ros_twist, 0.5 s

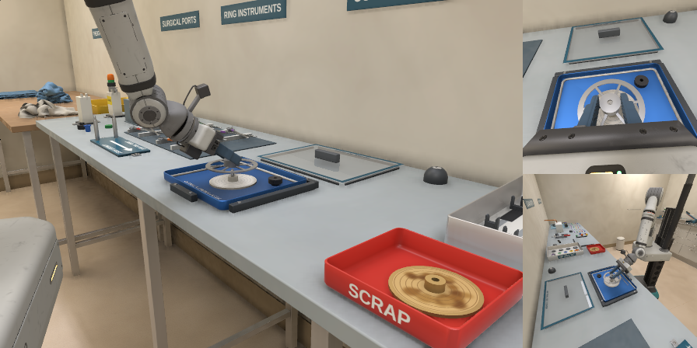R 485 480 65, 77 25 -59, 31 -95 -1, 36. Camera 294 -400 294, 28 92 -29, 96 -29 -1

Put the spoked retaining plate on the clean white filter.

twist: {linear: {x: 0.002, y: -0.003, z: -0.024}, angular: {x: 0.00, y: 0.00, z: -0.01}}
gripper: {position: 0.001}
